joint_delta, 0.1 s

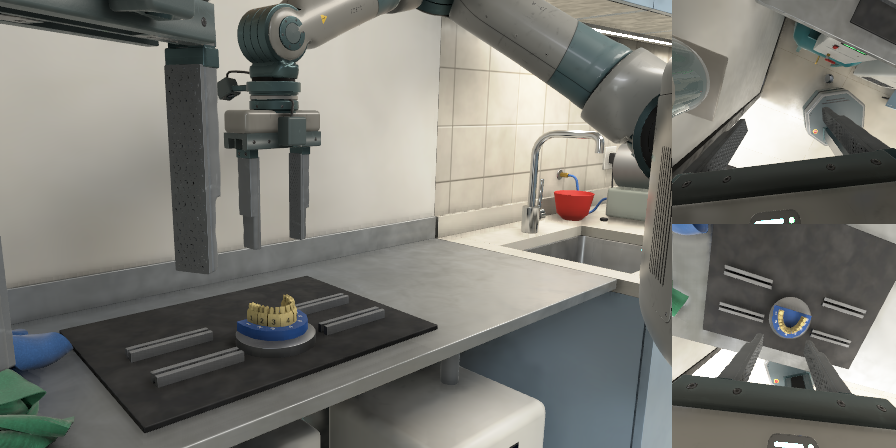R joints 127 12 -124 97 -54 66 87, 578 -27 172, 1 0 -100, -37 -93 0, 70. L joints -5 127 12 118 125 -78 30, 429 436 254, 0 0 -100, 0 -100 0, 128. Torso joints 692. Base. Camera 233 643 336, 35 -92 -19, -93 -36 0

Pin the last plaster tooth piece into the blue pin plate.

R507501504505508506502500 L499501500499500500500500 B500500500
